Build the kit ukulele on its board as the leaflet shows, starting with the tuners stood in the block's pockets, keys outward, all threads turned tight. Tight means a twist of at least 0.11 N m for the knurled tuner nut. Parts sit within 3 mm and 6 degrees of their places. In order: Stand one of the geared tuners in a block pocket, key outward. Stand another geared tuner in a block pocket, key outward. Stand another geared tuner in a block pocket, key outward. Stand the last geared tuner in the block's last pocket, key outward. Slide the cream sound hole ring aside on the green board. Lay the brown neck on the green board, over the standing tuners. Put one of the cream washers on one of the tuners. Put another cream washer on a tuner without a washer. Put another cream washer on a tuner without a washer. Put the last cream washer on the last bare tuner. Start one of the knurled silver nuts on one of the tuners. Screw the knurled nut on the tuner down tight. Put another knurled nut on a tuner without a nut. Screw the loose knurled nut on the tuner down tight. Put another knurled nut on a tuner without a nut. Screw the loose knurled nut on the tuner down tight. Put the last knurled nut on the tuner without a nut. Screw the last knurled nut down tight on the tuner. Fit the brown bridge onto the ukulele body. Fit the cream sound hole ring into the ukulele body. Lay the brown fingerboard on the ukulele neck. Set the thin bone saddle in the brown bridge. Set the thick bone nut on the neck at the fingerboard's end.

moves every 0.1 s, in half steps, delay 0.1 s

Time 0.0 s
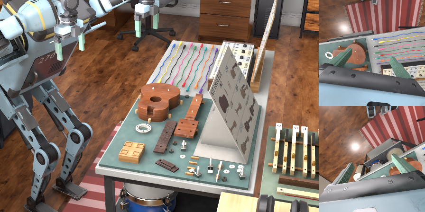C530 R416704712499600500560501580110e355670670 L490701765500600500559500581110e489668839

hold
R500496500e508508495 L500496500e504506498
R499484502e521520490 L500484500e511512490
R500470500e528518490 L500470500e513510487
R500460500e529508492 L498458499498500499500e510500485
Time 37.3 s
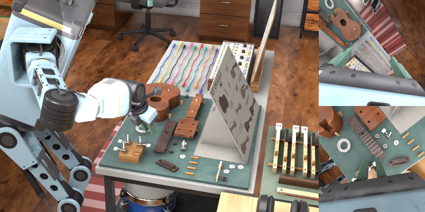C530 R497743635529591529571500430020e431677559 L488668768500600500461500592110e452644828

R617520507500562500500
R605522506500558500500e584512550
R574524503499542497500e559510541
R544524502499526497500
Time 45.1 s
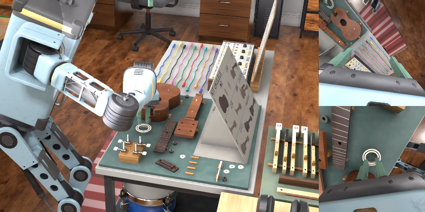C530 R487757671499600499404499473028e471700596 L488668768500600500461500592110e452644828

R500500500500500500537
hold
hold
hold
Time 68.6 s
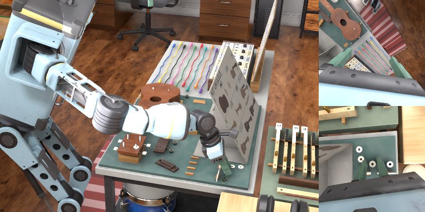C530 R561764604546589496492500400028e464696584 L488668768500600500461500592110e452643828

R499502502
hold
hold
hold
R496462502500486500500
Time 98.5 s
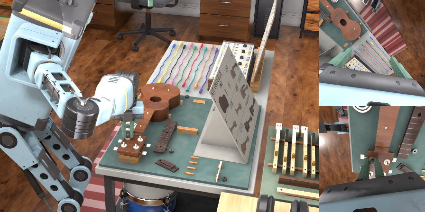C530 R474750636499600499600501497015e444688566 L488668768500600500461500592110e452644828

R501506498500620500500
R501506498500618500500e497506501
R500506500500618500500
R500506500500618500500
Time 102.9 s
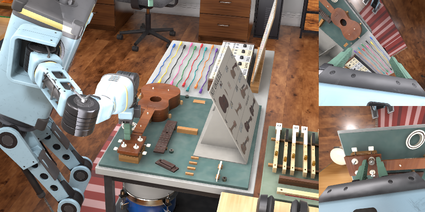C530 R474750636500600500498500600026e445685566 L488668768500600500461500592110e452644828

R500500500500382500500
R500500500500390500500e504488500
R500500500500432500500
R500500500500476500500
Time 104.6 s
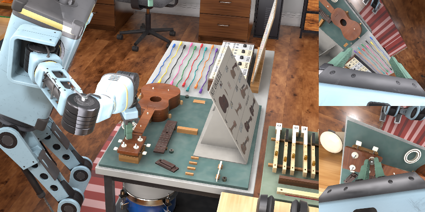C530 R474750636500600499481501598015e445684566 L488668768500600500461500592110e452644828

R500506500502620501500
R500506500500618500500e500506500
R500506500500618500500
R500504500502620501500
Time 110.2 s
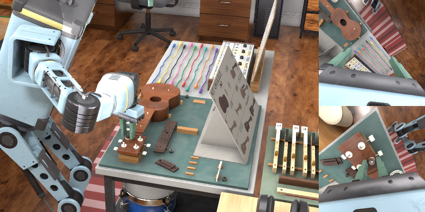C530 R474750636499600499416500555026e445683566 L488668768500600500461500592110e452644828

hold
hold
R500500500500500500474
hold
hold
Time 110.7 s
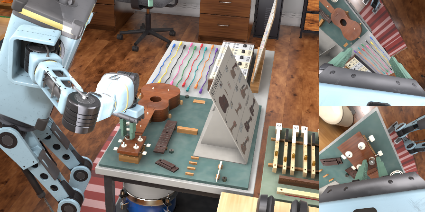C530 R474750636499600499416500555023e445683566 L488668768500600500461500592110e452644828

hold
R500500500500508500500
R500502500500550500500
R500504500500594500500
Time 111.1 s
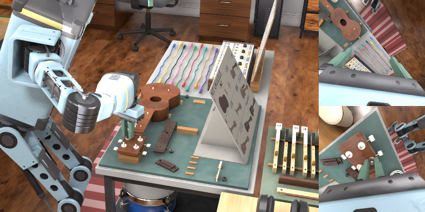C530 R474750636499600499417500556016e445683566 L488668768500600500461500592110e452644828

R500506500500614500500e498506499
R500506500500618500500
R500506500502620501500
R500506500502618501500
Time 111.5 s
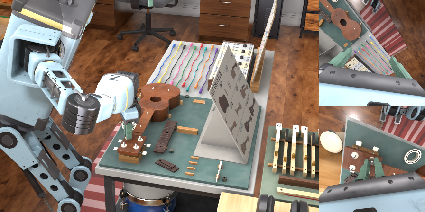C530 R474750636500600499481501598016e445685566 L488668768500600500461500592110e452643828

R500506500500618500500e498506499
R500506500500618500500
R500506500500618500500
R500506500502618501500
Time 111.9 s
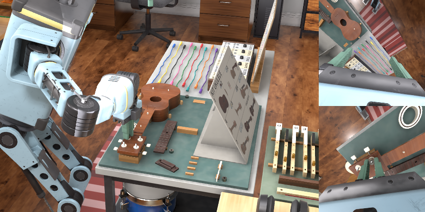C530 R474750636500600499564501577016e444686566 L488668768500600500461500592110e452643828

R500506500502620501500e496508500
R499506502500620500500
R499506502500620500500
R500506500501618498500e497508501
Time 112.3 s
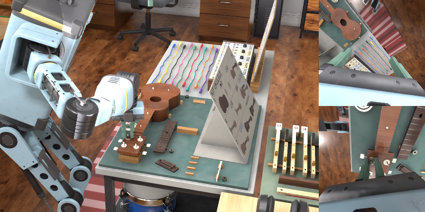C530 R474750636499600499600501499016e444688566 L488668768500600500461500592110e452643828

R500506500501618498500
R500506500500620500500
R502506501500620500500
R502506501500620500500e501508503
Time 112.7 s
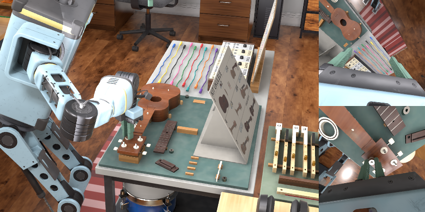C530 R474750636500600499563500422016e443690566 L488668768500600500461500592110e452644828

R502506501501620498500
R500506500501620498500
R500506500500618500500
R502506501500618500500e500506500
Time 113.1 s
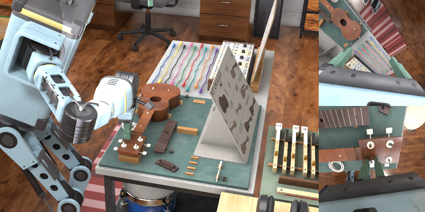C530 R473750636500600499479499402016e442692566 L488668768500600500461500592110e452644828

R502506501500620500500
R500506500500620500500
R500506500500618500500
R500506500500610500500e497508501
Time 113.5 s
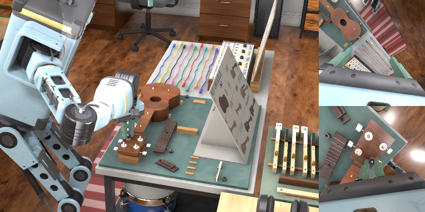C530 R474750636499600499411499454016e442694566 L488668768500600500461500592110e452644828

R500506500500570500500
hold
R500506500500504500500
hold
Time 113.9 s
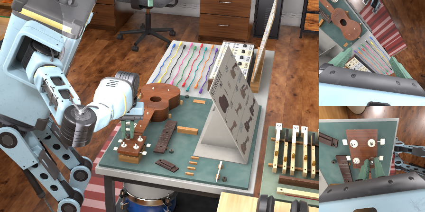C530 R474750636499600499400500505016e442695566 L488668768500600500461500592110e452643828

hold
R500502500502500501510
R500500500502492501500
R500500500500452500500
R500498500498408499500
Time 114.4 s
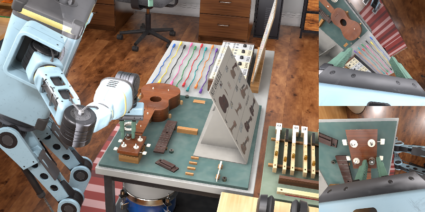C530 R474750636499600500400499505026e442695566 L488668768500600500461500592110e452644828

R500498500500388500500
R500500500500384500500e502486497
R501500498500382500500
R500500500500382500500
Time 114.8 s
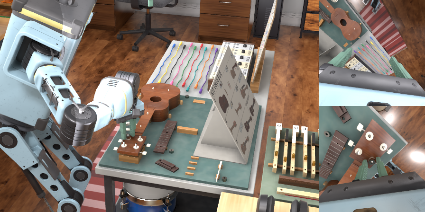C530 R473750636499600499426499433026e442693566 L488668768500600500461500592110e452643828

R500500500500384500500
R500500500501384498500
R500500500500384500500e502486497
R500500500500382500500
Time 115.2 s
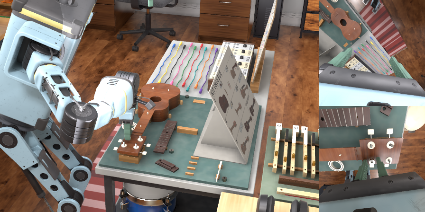C530 R474750636500600499504499400026e442692566 L488668768500600500461500592110e452643828

R502500501500384500500
R500502500500384500500
R500500500500384500500e503490499
R500500500500384500500
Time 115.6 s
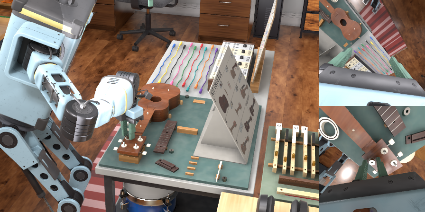C530 R474750636500600499579500439026e443690566 L488668768500600500461500592110e452643828

R500500500500384500500
R498500499500390500500
R500500500500432500500
hold
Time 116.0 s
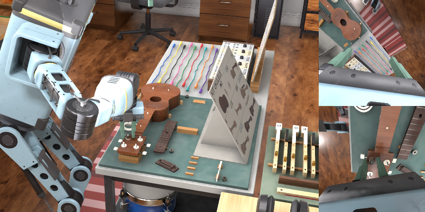C530 R474750636500600499598500519026e443688566 L488668768500600500461500592110e452643828

R500500500500496500500
hold
hold
R500500500500502500474
hold
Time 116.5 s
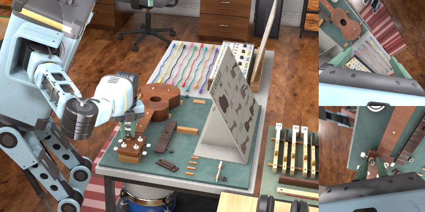C530 R474750636500600499595500530026e443688566 L488668768500600500461500592110e452643828

hold
hold
R500500500500506500500
R500502500500542500500e501496498
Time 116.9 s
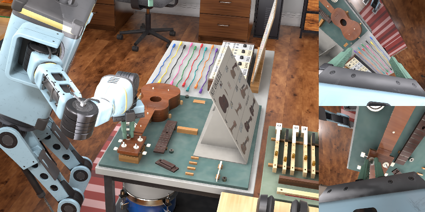C530 R474750636500600499595501530015e443688566 L488668768500600500461500592110e452643828

R500506500500582500500
R500506500500600500500
R500506500502604501500
R500506500502604501500
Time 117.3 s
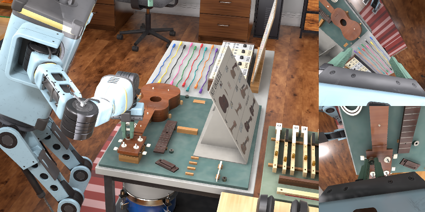C530 R474750636500600499598500480015e444689566 L488668768500600500461500592110e452644828

R500506500500604500500e500506500
R500506500500604500500
R500506500500604500500
R500506500500604500500
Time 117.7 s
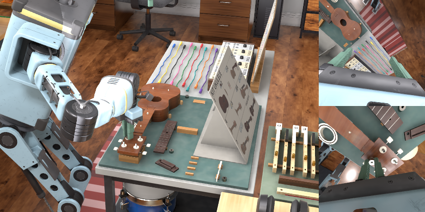C530 R474750636500600499557500418015e443690566 L488668768500600500461500592110e452644828

R500506500500604500500e497506501
R500506500500604500500
R500506500502600501500
R500506500502564501500
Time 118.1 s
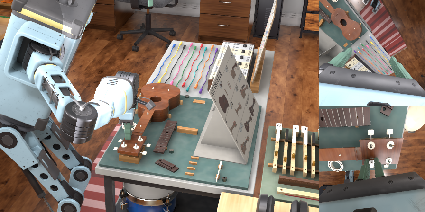C530 R474750636500600499484499401015e443692566 L488668768500600500461500592110e452643828

R500504500500524500500
hold
R500504500500502500500
R500504500500502500510
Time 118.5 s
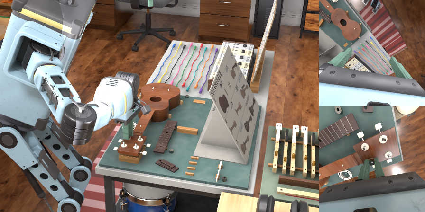C530 R474750636499600499458499409016e442693566 L488668768500600500461500592110e452643828

hold
hold
hold
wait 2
R500498500
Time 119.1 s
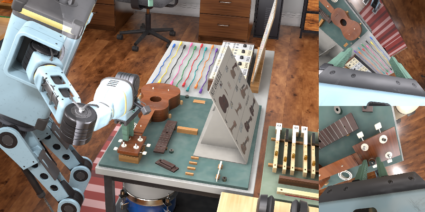C530 R474751636499600499457499410026e442693566 L488668768500600500461500592110e452643828

R499496502
R499496502
R500498500
hold
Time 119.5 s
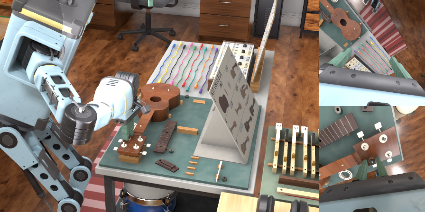C530 R474750636499600499457499410026e442693566 L488668768500600500461500592110e452643828

hold
R500500500500500500474
hold
hold
hold
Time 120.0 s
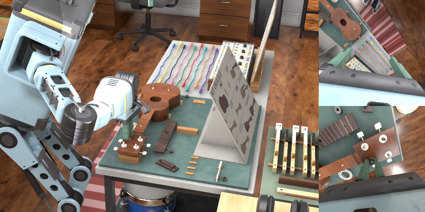C530 R474750636499600499457499410016e442693566 L488668768500600500461500592110e452643828

R500502500
R500504500
R500506500500520500500
R500506500500558500500
R500506500500564500500e500502500
R500504500502536501500
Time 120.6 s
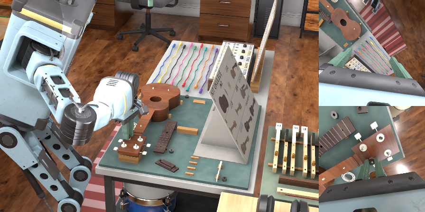C530 R474750636500600499441499419016e442693566 L488668768500600500461500592110e452643828

R500504500502512501500
hold
hold
R500504500500500500511
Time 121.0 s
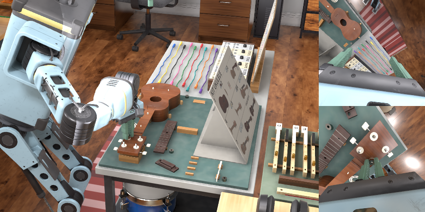C530 R474750636499600500429499430015e442693566 L488668768500600500461500592110e452644828

hold
hold
hold
hold
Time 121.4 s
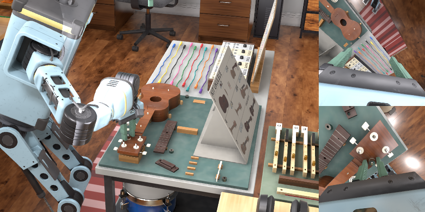C530 R474751636499600500429499430026e442693566 L488668768500600500461500592110e452644828

hold
R500498500
R500496500
R500496500
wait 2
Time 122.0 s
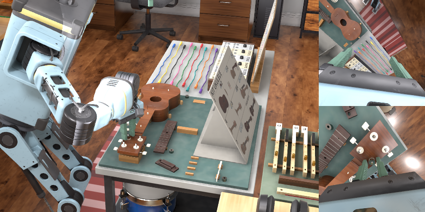C530 R474750636499600500429499430026e442693566 L488668768500600500461500592110e452643828

R500500500500500500474
hold
hold
hold
hold
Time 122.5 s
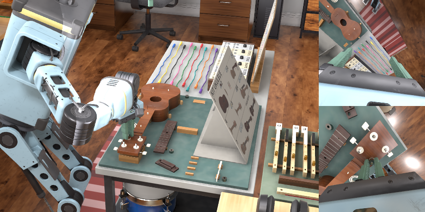C530 R474750636499600500429499430015e442693566 L488668768500600500461500592110e452643828

R500502500
R500504500500502500500
R500506500500516500500
R500506500500528500500
R500506500500532500500
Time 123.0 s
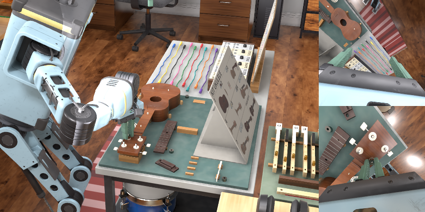C530 R474750636500600499424499436015e442693566 L488668768500600500461500592110e452643828

R500504500500530500500
R500504500500522500500
R500504500500516500500
hold
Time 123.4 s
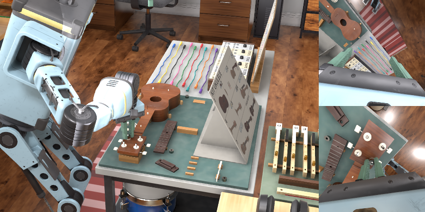C530 R474750636500600499414499449015e442694566 L488668768500600500461500592110e452644828

hold
R500504500502504501511
hold
R500504500500502500500
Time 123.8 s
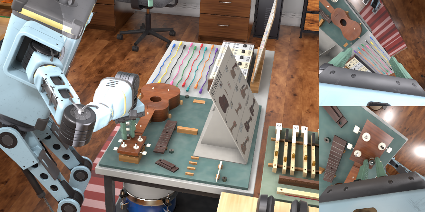C530 R474751636499600500412499452026e442694566 L488668768500600500461500592110e452644828

hold
R499500502
hold
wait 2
R510470499500490500500
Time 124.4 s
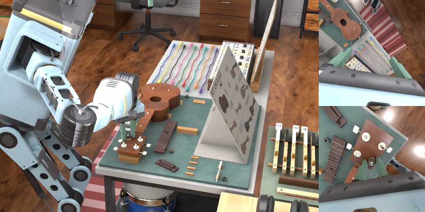C530 R474751636499600499412499452026e442694566 L488668768500600500461500592110e452643828

R527444499500476500500
R568456494500454500500
R604486491500436500500e547490526
R621506490500428500500e553496532
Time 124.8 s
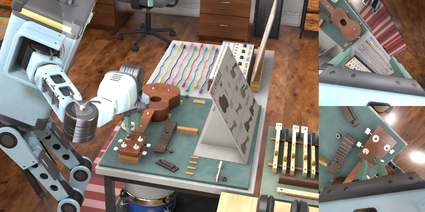C530 R481743635500600500423499436026e445691567 L488668768500600500461500592110e452643828

R618520491500428500500e553502536
R601544491498430499500
R581566493499434497500
R551564495499450497500
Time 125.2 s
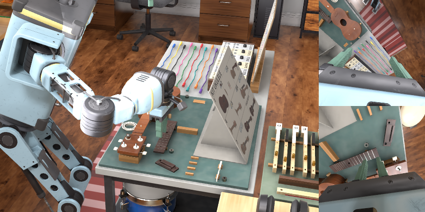C530 R505748634498600499466499406026e456692575 L488668768500600500461500592110e452644828

R524548496500468500500
R508526498500484500500
hold
hold
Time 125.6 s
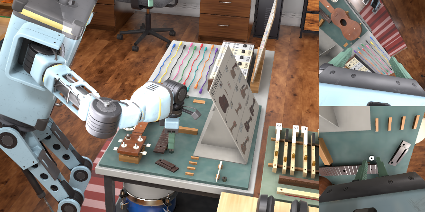C530 R513758633498600499492499400026e459696579 L488668768500600500461500592110e452644828

hold
R499518502
R499534502
R498532499
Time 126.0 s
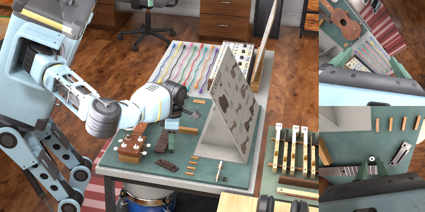C530 R513759633499600500492499400026e459696579 L488668768500600500461500592110e452644828

R500520500501500498500
R500510500
hold
hold
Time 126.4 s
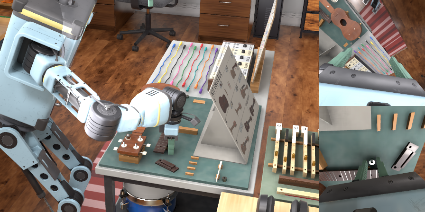C530 R512764633499600500492500400026e459698579 L488668768500600500461500592110e452644828

hold
R500500500500500500474
hold
hold
hold
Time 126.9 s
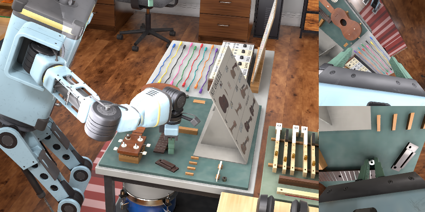C530 R512764633499600500492500400015e459698579 L488668768500600500461500592110e452644828

hold
hold
R500478500498476499500
R498456499498450499500
R496446500500428500500
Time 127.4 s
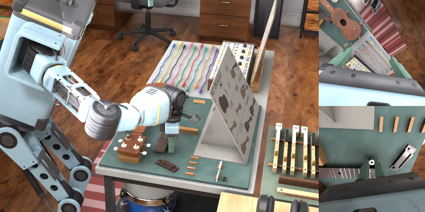C530 R512761633500600499504499400015e459698579 L488668768500600500461500592110e452644828

R491452499499412502500
R486456496497404501500
R482460495500402500500e493468486
R474464495500402500500
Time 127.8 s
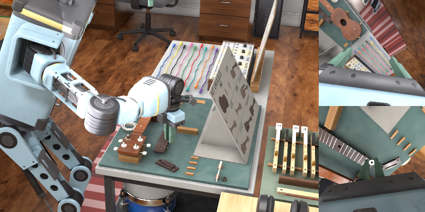C530 R510751633500600499564499424015e458692577 L488668768500600500461500592110e452644828

R468466494499402502500
R462474492499402502500
R460480491500402500500
R458488492500402500500
